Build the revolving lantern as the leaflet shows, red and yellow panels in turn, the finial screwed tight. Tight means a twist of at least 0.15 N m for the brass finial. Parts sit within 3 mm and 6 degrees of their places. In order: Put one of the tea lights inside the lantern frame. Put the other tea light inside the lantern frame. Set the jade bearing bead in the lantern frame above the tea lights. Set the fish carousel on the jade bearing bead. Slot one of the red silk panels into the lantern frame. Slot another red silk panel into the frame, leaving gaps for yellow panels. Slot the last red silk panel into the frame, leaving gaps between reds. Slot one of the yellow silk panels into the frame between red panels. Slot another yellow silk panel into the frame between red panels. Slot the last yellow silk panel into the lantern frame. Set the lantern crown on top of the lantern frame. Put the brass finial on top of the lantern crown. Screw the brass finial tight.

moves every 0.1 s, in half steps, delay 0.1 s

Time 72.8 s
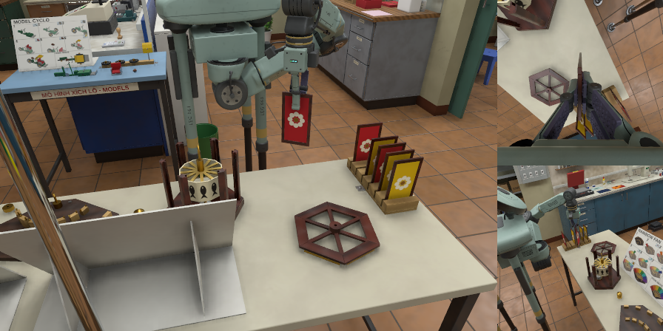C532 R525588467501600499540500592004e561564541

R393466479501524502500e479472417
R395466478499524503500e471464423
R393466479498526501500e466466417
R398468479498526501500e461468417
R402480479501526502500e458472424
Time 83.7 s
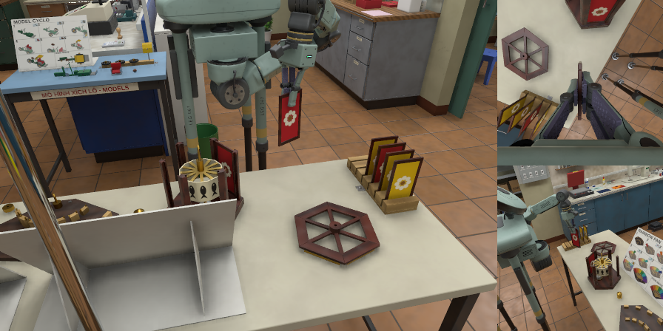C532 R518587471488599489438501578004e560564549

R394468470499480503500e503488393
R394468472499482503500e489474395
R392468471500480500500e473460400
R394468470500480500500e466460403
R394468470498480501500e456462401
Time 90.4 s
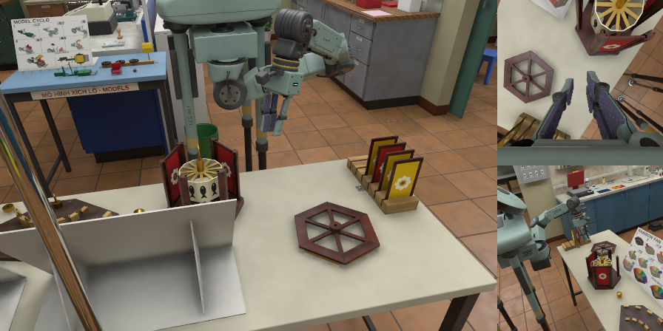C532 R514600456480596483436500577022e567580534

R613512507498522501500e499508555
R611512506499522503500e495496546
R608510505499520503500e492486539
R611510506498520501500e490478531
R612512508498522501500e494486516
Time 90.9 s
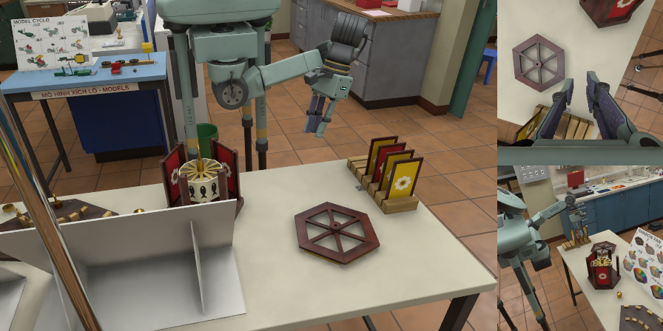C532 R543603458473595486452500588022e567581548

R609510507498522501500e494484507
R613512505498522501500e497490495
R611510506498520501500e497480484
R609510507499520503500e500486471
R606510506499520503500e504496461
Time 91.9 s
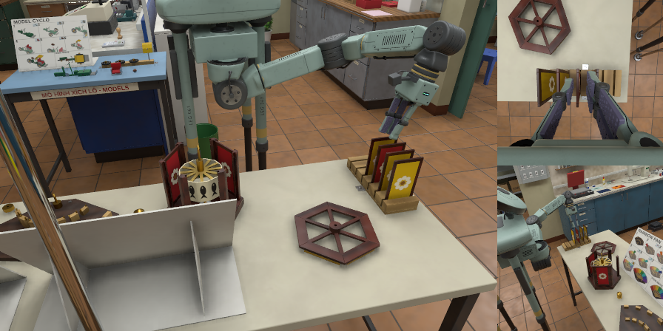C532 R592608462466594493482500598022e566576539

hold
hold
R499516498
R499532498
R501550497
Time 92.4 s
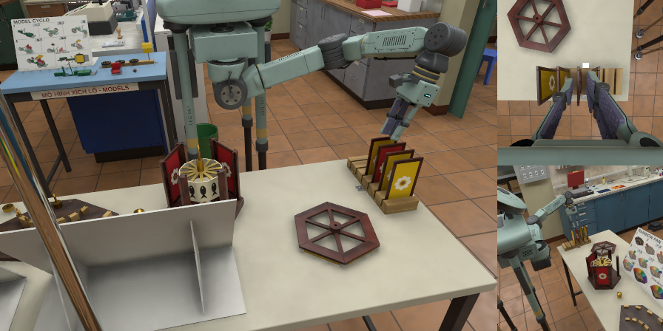C532 R592610461466594494482500598022e566576539

R501554497
R500548500
R500534500
R501518502
hold
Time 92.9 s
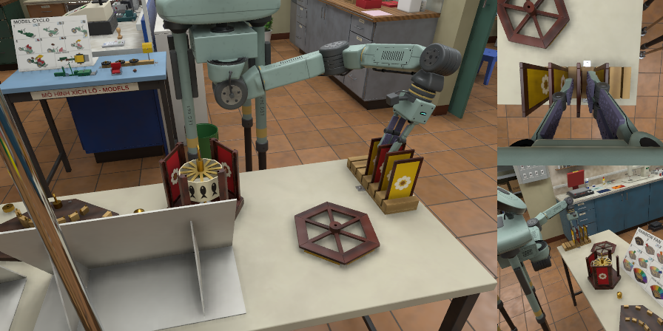C532 R592621461466594494482500598022e568582541

hold
R499500498500502500478
hold
R500500500
hold
hold
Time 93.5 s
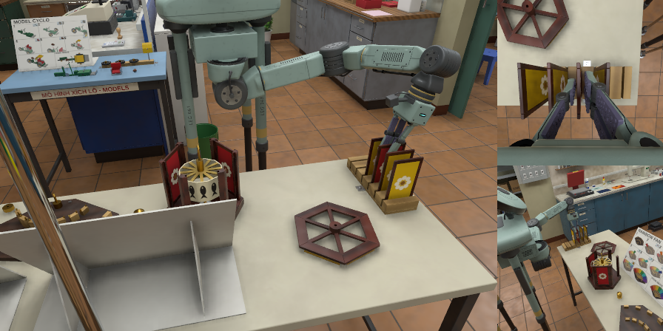C532 R592622461466594494483500599010e568583541

hold
hold
hold
hold
hold
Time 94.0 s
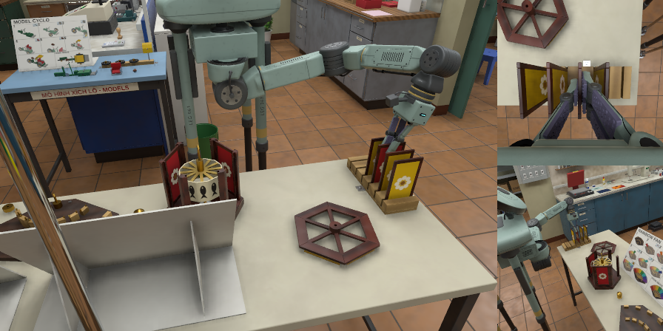C532 R592622461466594494483500598004e568583541

R500480500
R499458498
R489430494
R473416488
R443424478500500500500
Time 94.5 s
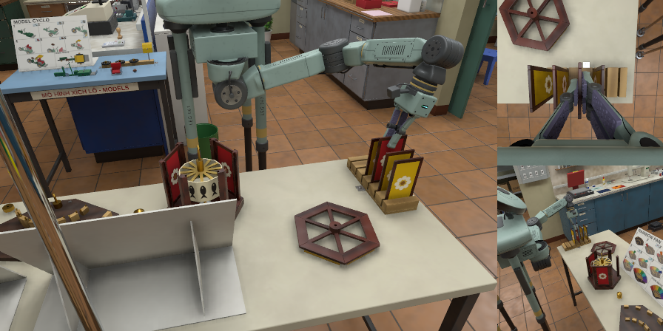C532 R592614461466594494483500598004e567579539

R416442466
R402460459e489468494
R398464457
R399464459
R399464459
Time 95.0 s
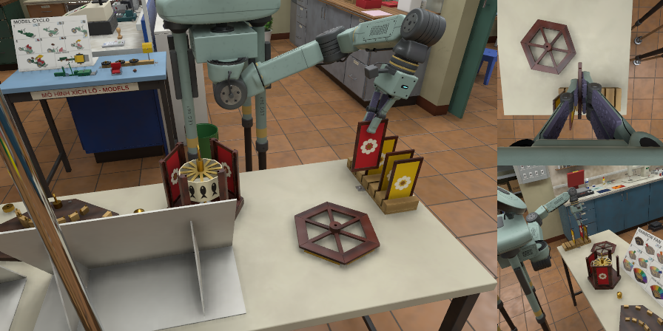C532 R569598451467594494483500598004e563568536

R397464458
R399464459e490482465
R397462458498498501500e492490460
R399464459
R397464459
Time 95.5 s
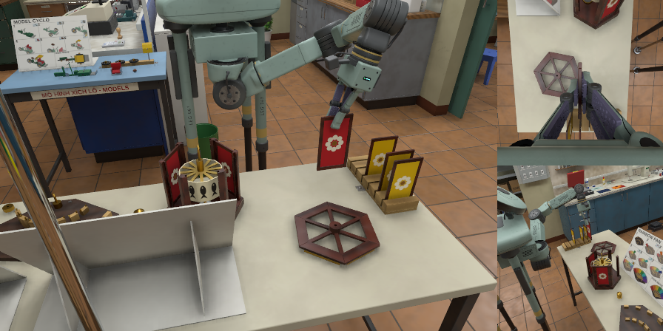C532 R545589441467594494482500598004e561564529

R396466460e484484446
R395468463e485494439
R393468464e480492439
R394470467e480498434
R392472471e478498433
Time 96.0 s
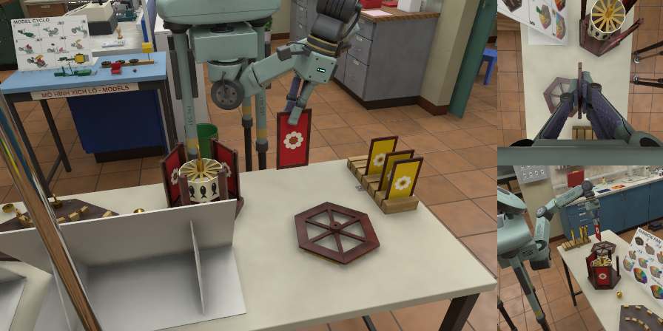C532 R518581431467594494482500598004e557560515

R392478475e476504429
R390482481e469496437
R388486486e468500440
R384490492e465500439
R386492496e464508433
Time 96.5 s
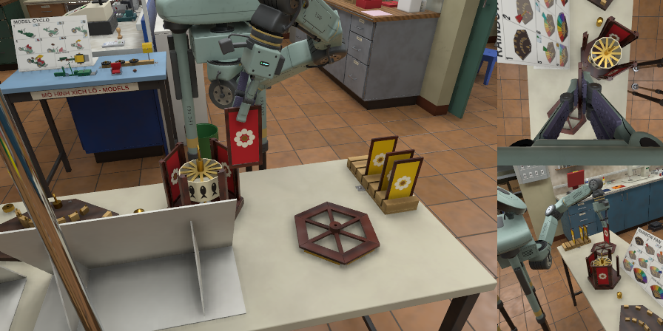C532 R490575425467594493482500598004e550560498

R397496497e464510437
R428508498e476510458
R464518499
R487518500
R494512501500498500500
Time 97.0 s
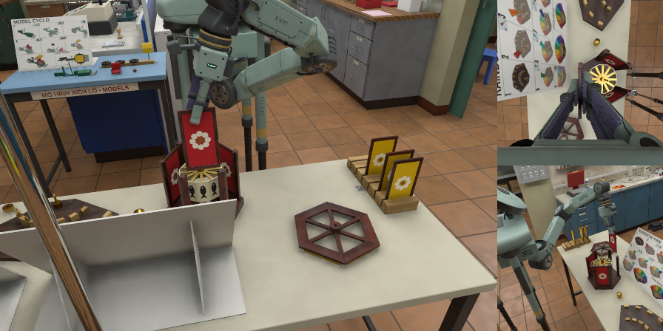C532 R468576424467594493482501598004e543561485

hold
R500500500500500500500
hold
hold
R500502500
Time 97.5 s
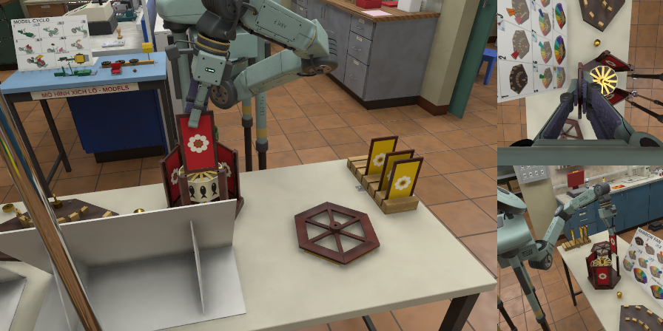C532 R467577424467594493481501598004e543562485

hold
R500504500
R500506500
R500508500
R500508500
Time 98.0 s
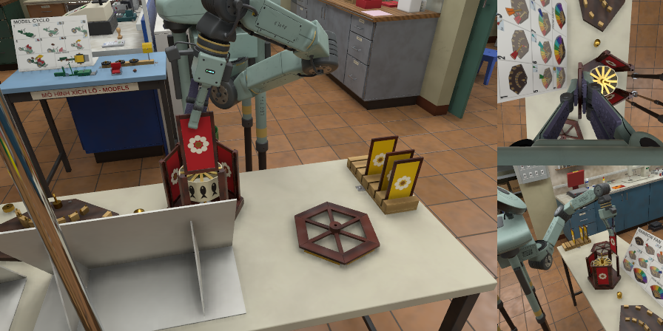C532 R467578424467594493481501598004e543562485

R500508500
R500506500
R502504499
hold
hold
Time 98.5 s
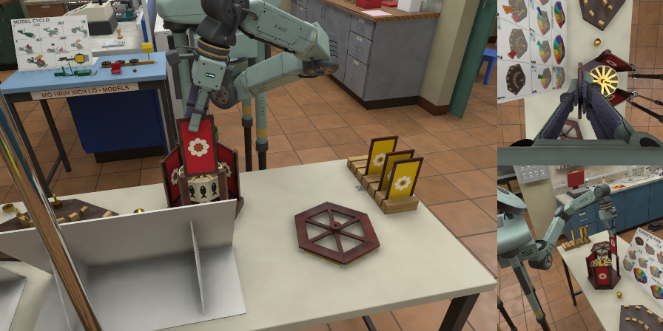C532 R467580424467594493481500598004e544563485

R500500500
R500502500
R500518500
R500540500
R500568500
R500590500
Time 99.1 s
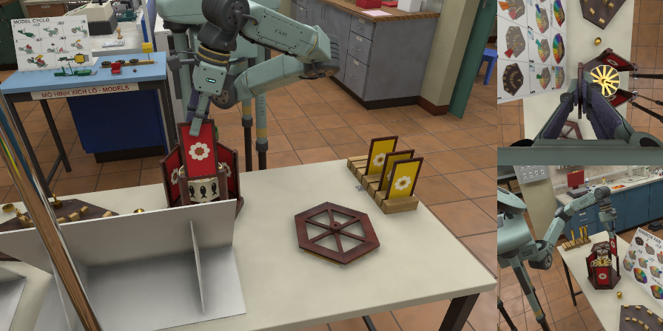C532 R467584424467594493481501598004e545565485

R500602500
R500604500
R500594500
R500584500
R500558500
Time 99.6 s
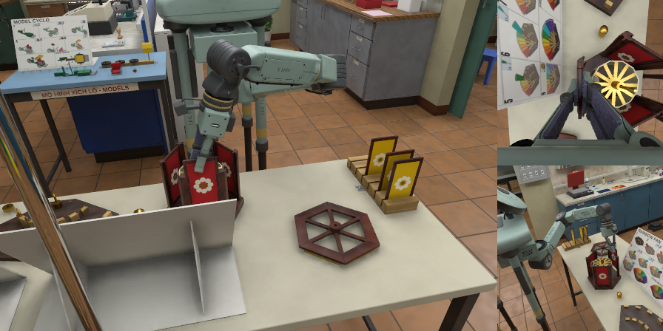C532 R467608424467594493481500598004e551577486

R502538499500500500510
R502516499500500500508
hold
R500500500
hold
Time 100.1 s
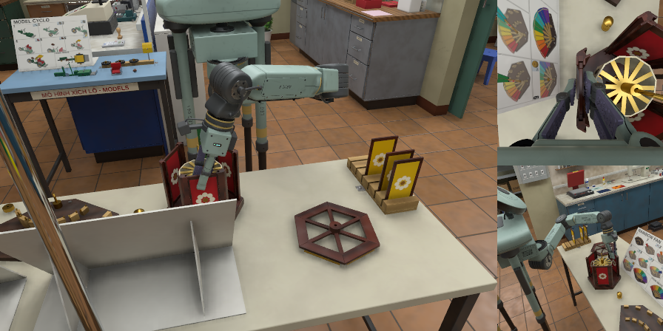C532 R467617424467594493481501598014e553582486

hold
R500482500
R500460500
R501430502
R508412503501500497500
R537416505501500493500
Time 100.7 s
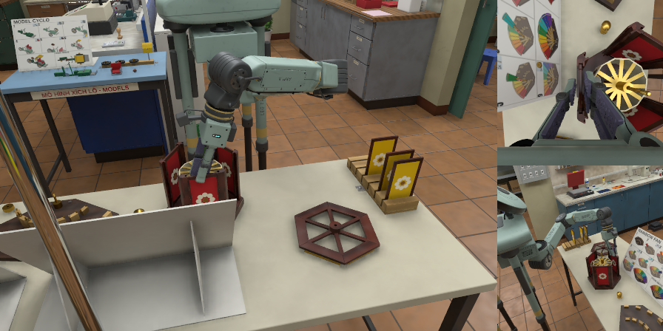C532 R467607424467594493481501598014e551575486

R568438508502500490508
R595470511502500490500
R608498514503500492500
R611512515503500492500
R612514514503500492500
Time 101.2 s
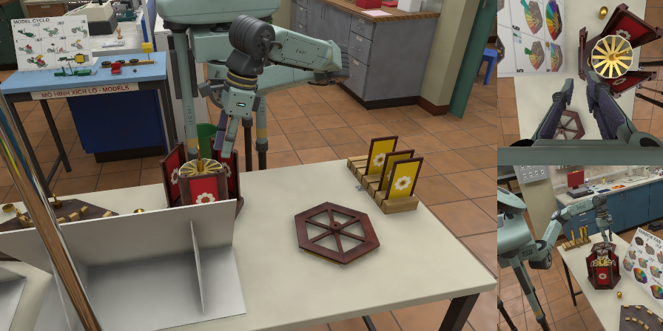C532 R488597427474596495481500598022e556574497

R612514514500500491500
R612514514502500490500e525508554
R612512514502502490500e515480561
R612512514502500490500e513484558
R611512515500500491500e513498547
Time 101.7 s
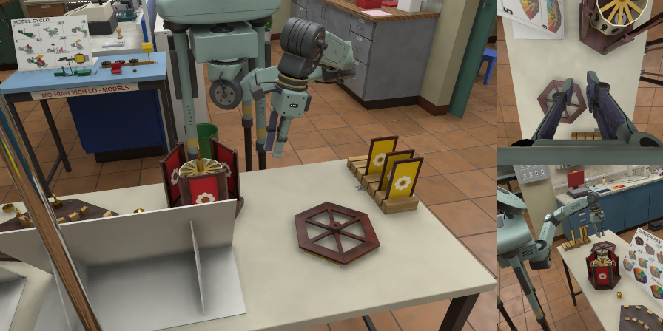C532 R514600430480598496482500598022e562575508

R612514514503500492500e512504541
R612514514503500492500e505484544
R612512514502500490500e501480541
R612512514500500491500e504494531
R612512514500500491500
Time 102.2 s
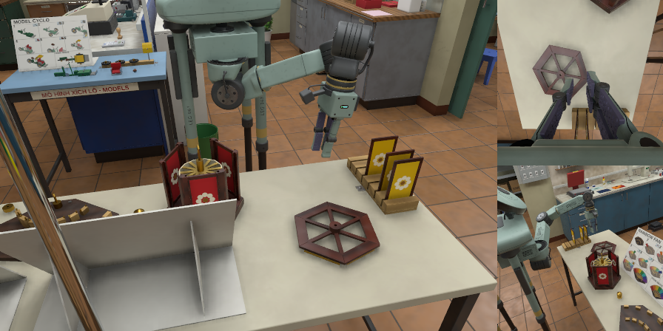C532 R543603434487599498482500598022e564573520

R610514513502500490500
R612512514502500490500
R610512513502500490500
R610512513500500491500
R605512513500500491500
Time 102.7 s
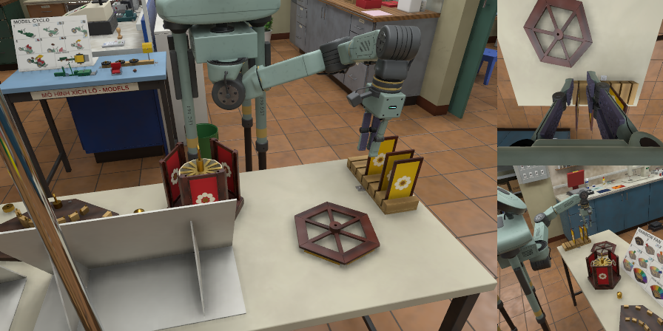C532 R575607439494600499482500598022e565575524

R601512513500500491500
R579510508501500493500
R554506503501500493500
R527502501
hold
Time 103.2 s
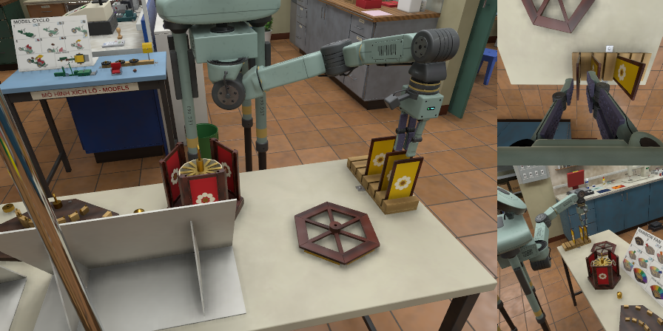C532 R595609442499600500482500598022e565576522

hold
hold
R499518498
R500536500
R500556500
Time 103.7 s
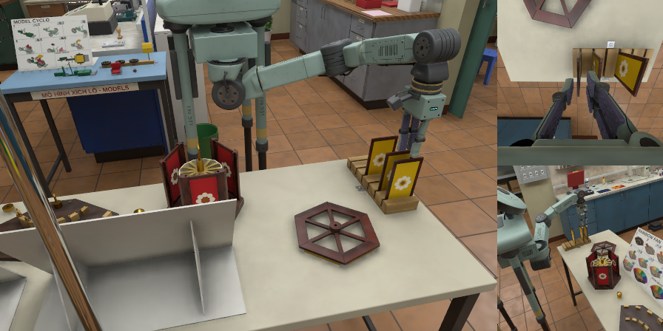C532 R596612442500600500482500598022e566577523

R500562500
R500554500
R501538502
R500518500
hold
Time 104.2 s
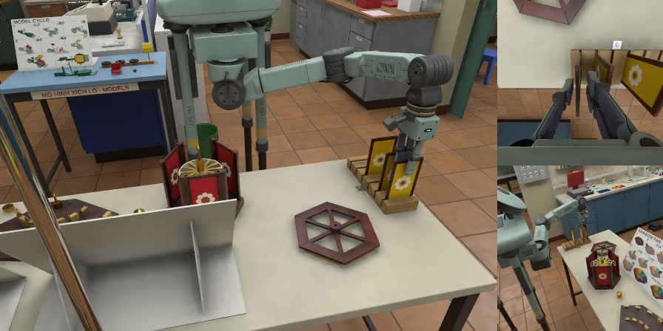C532 R596624442500600500482500598022e567583525

hold
R500500500500500500478
hold
hold
hold
hold
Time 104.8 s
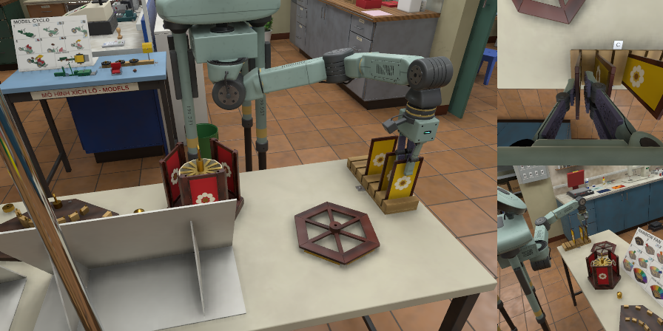C532 R596624442500600500482500598006e567583525

hold
hold
hold
hold
hold
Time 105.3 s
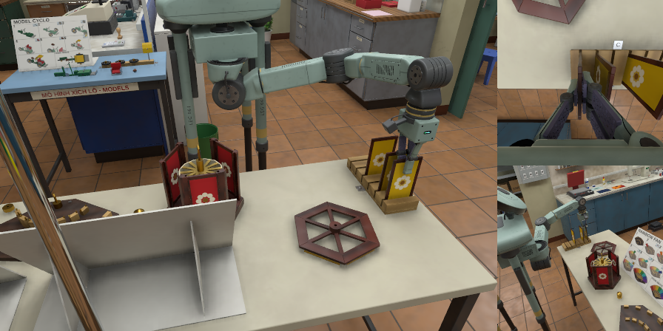C532 R596624442500600500482500598004e567583525

R500482500
R499460498500502500500
R493430499500508500500
R482410499500514500500
R453412498500518500500
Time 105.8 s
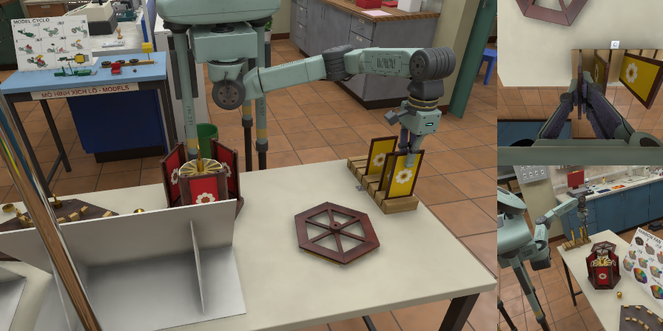C532 R596617442500600500484500599004e566579524

R425430495500520500500
R404448492500522500500
R396462493501522502500
R391468493501520502500
R391470493501520502500
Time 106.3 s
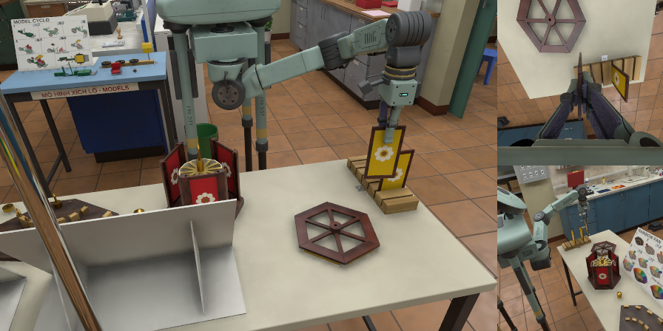C532 R577599440501600500502500600004e563570524

R391470493501520502500
R391470493501520502500
R388468492501522502500
R391468493501522502500
R388468492501522502500
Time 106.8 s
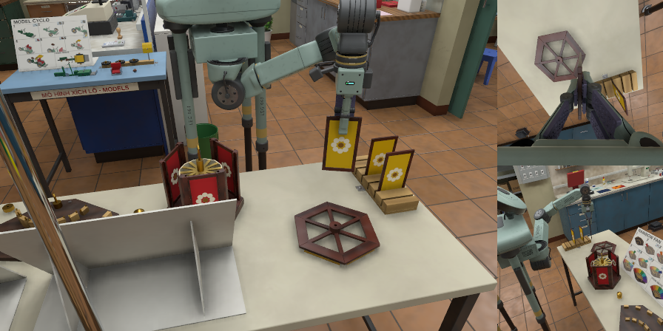C532 R549591438501600500520500598004e561565520

R390468491501520502500
R388470492500520500500e474470463
R391470493498520501500e470468463
R391470493499520503500e468472460
R390472491501520502500e465474452
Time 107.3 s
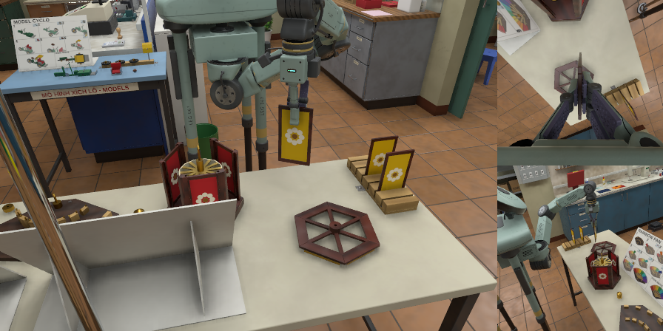C532 R517582436501600499540500592004e553557509

R390474491500520500500e461474450
R388476492500520500500e457474449
R388478492499522503500e454480444
R388480492499522503500e454498429
R388484492501520502500e448502427
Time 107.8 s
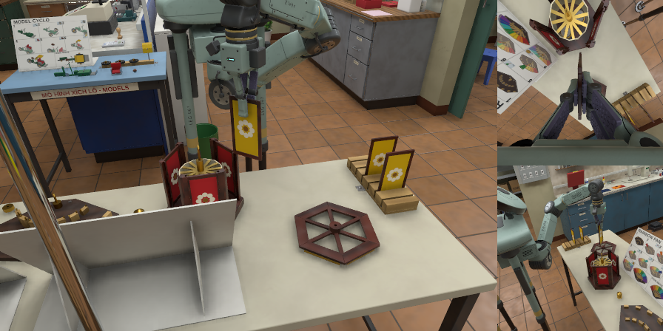C532 R488576433500600499557500582004e541551494

R388488492500520500500
R385490494500520500500
R387494493498520501500e433494441
R396506493498520501500
R406518493499518503500
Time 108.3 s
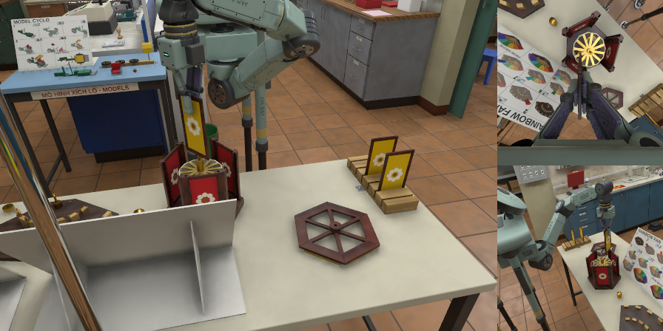C532 R459573431501600499571500571004e524550477

R438528495499512503500e468522460
R472532497e492538464
R495526498e505532478
R500514500500500500500e502514490
hold
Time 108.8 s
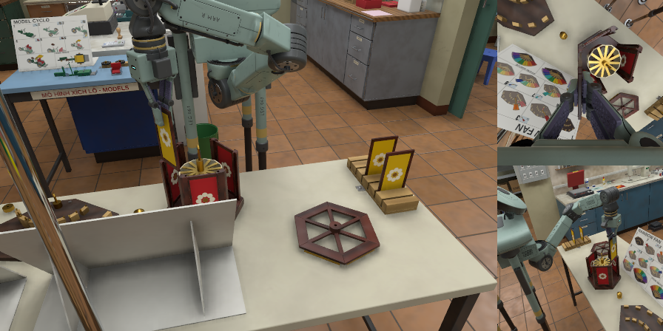C532 R448580430499600499575501566004e521555470

hold
hold
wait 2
R500502500
hold
R499506498
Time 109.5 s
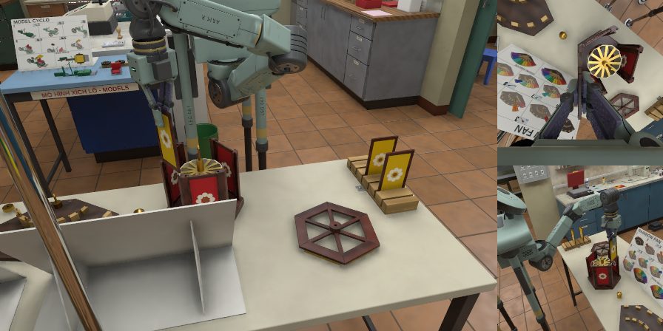C532 R448580431500600499575501566004e521555470

R499506498
R500508500
R500508500
R500508500
R500506500
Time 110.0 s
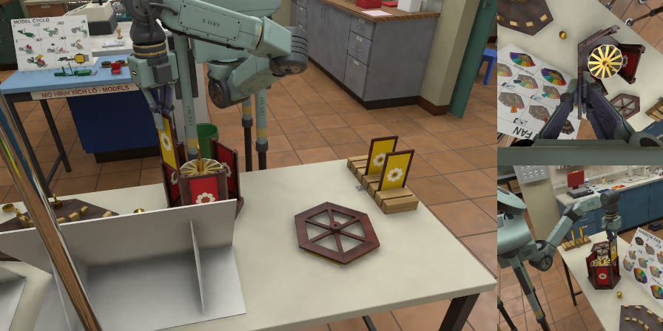C532 R448582430500600499575501566004e521556470

R500504500
hold
hold
R500518500
R500542500
R500570500
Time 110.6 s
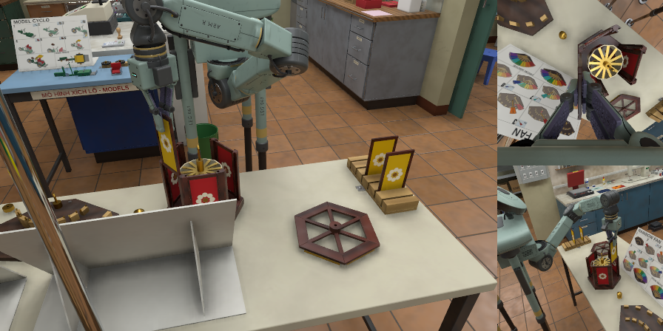C532 R448584430500600499575501566004e522557470

R500590500
R500600500
R500600500
R500594500
R500580500
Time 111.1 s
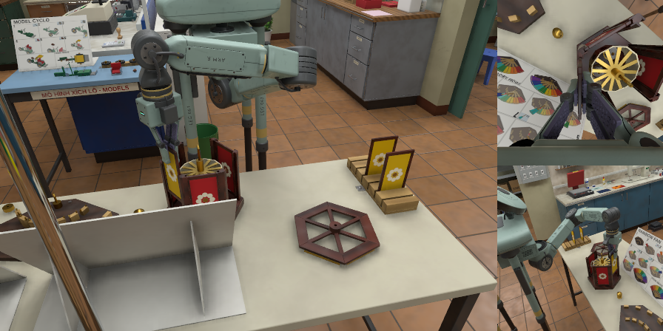C532 R448609430500600499575500566004e528569467

R500560500
R500536500500500500510
R500516500500500500508
hold
hold
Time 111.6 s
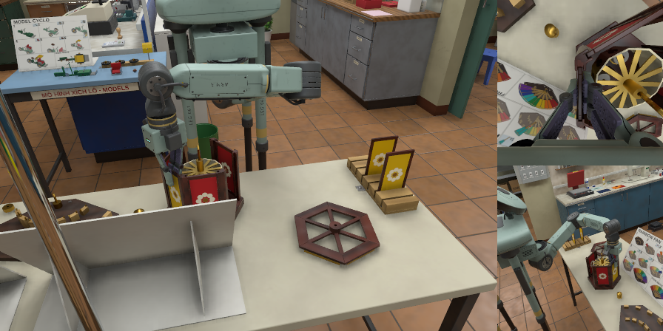C532 R448620430500600499576501566013e530574466

R500500500
hold
hold
R500482500
R500460500
R503432501
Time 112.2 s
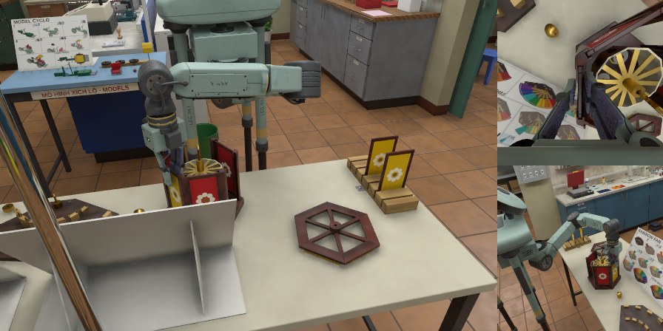C532 R448618430500600499576501566014e530573466

R507412501500498500500
R526406508501494502500
R551418514503490503508
R579448523506484504500
R599478527506480504500
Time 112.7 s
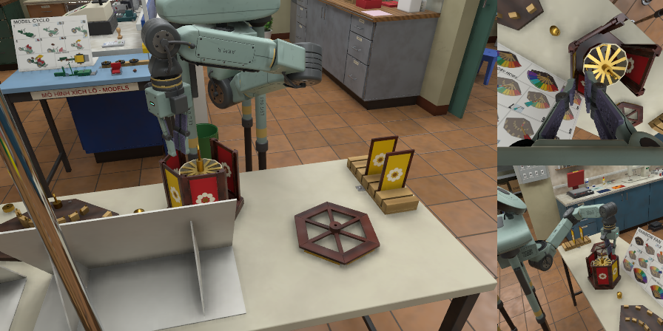C532 R455597432498600500572501569017e531565471

R606502530506478504500
R608508529506478504500e578522574
R608512529505478506500e574526578
R606512530505478506500e567514592
R605512531505478506500e554502598
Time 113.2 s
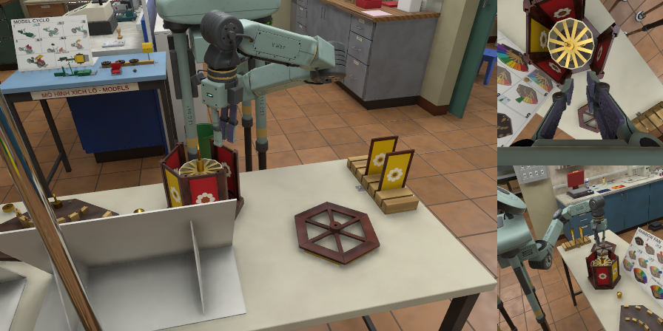C532 R485598441492600504555501583022e553571494

R606510530506478504500e548508595
R606510530504478505500e540506596
R606510528505478506500e532502598
R606510528505478506500e527508591
R606510528504478505500e519504588
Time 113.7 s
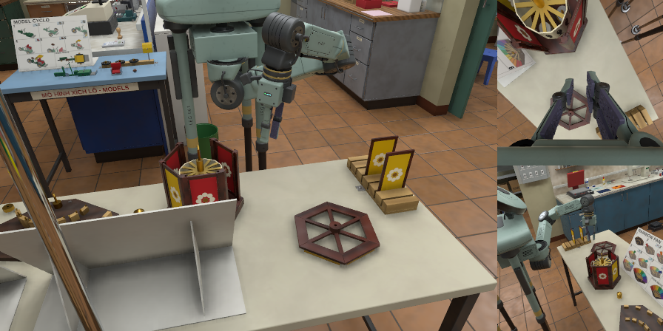C532 R510600448486599505539501592022e562571515

R608512529503478505500e511498590
R608510529503478505500e508504580
R606510530503478507500e508514565
R604512529503478505500e499498564
R606512528501478506500e495494560
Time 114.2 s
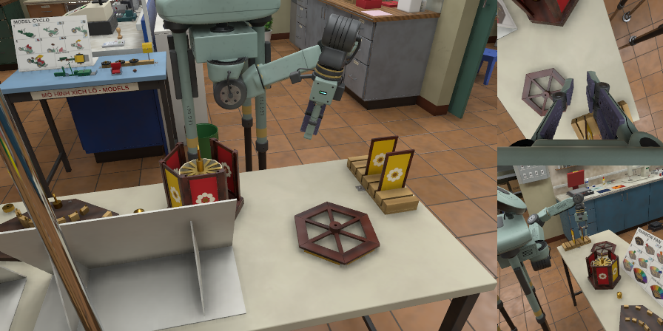C532 R538603456478597504520500598022e565574536

R606508528501478506500
R608510529501478506500e501512535
R608512529501478506500e494492534
R606510528501478506500e492488526
R606508528501476506500e498500514
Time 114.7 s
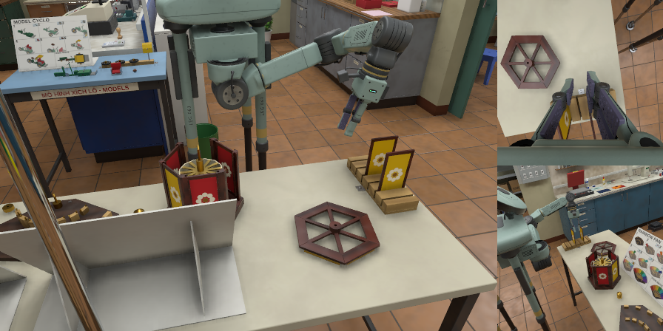C532 R565606464471596500501500600022e565574548

R600510526500478504500
R595512524500480504500
R575508518500486504500
R552506513501490502500
R525502506
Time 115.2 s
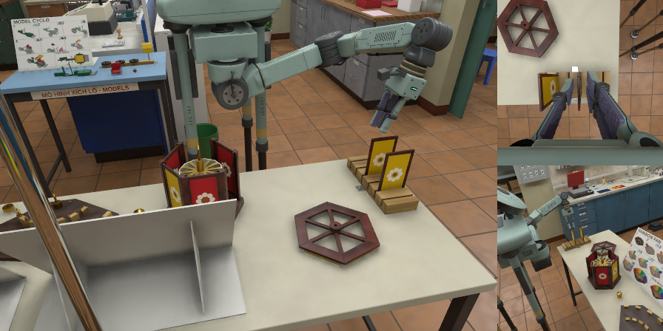C532 R589608471466594494484500599022e565576549

R507500501499498498500
R499500498
hold
R499502498
R499516498
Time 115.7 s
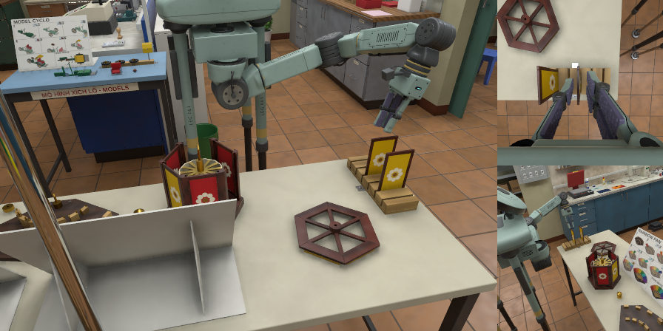C532 R591608471466594494482500598022e565577548

R499532498e499498507
R499550498e497494512
R499554498e499502512
R500548500
R502536499
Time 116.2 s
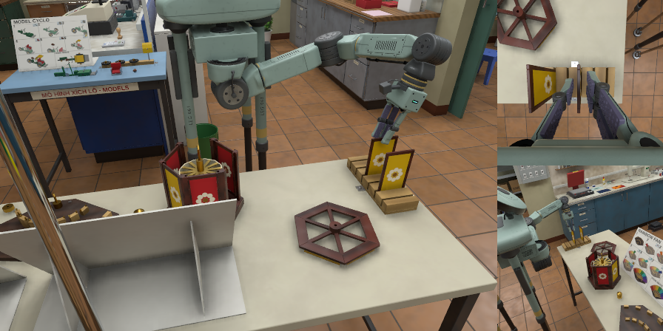C532 R590618471466594494482500598022e565577550

R500518500
R500506500
hold
R500498500500500500478
hold
